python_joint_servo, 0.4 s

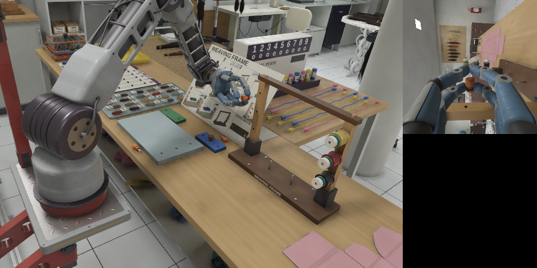R joints -23 46 97 -65 104 -37, 788 -23 245, -10 -99 -5, -6 6 -100, 0, tips 19 -6 146, 18 7 146, -18 13 147, -18 -13 146. Torso joints 440. Base. Camera 120 -678 648, 54 67 -51, 81 -59 8
arm.servo_j([-0.393, 0.802, 1.695, -1.131, 1.815, -0.639])
arm.gripper.move(0.000)
arm.move_thumb(0.019, -0.006, 0.146)
arm.move_index(0.018, 0.007, 0.146)
arm.move_middle(-0.018, 0.013, 0.147)
arm.move_ring(-0.018, -0.013, 0.146)
torso.move(0.440)
base.move(0.000, 0.000, 0.000)

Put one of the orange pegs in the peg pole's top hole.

arm.servo_j([-0.389, 0.823, 1.683, -1.159, 1.863, -0.572])
arm.move_thumb(0.019, -0.005, 0.145)
arm.move_index(0.018, 0.004, 0.144)
arm.move_middle(-0.018, 0.007, 0.144)
arm.move_ring(-0.018, -0.007, 0.144)
